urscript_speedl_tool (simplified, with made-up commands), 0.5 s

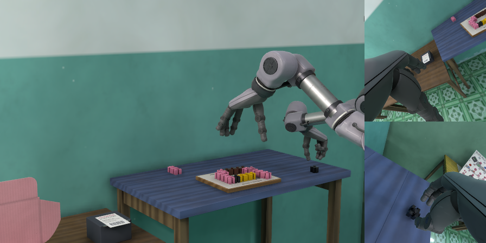R 538 544 2202, 0 100 0, 91 0 41, 35, tips 15 22 124, 23 72 125, 5 71 125, -11 40 66, -27 38 60. L 174 301 1483, -2 100 -1, 72 1 -69, 96, tips 15 12 123, 26 -105 124, 5 -106 125, -16 -106 122, -40 -102 103. Base. Camera 611, 0 18 98, 100 1 0

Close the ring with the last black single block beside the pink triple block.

right: speedl(in_tool([0.009, 0.017, 0.032, 0.00, 0.00, -0.01]), a=5)
right: rq_move(162)
right: set_thumb([0.000, 0.000, 0.000])
right: set_index([0.000, 0.000, 0.000])
right: set_middle([0.000, 0.000, 0.000])
right: set_ring([0.000, 0.000, 0.000])
right: set_little([0.000, 0.000, 0.000])
left: speedl(in_tool([0.000, 0.000, 0.000, 0.00, 0.00, 0.00]), a=5)
left: rq_move(0)
left: set_thumb([0.000, 0.000, 0.000])
left: set_index([0.000, 0.000, 0.000])
left: set_middle([0.000, 0.000, 0.000])
left: set_ring([0.000, 0.000, 0.000])
left: set_little([0.000, 0.000, 0.000])
set_base([0.000, 0.000, 0.000])
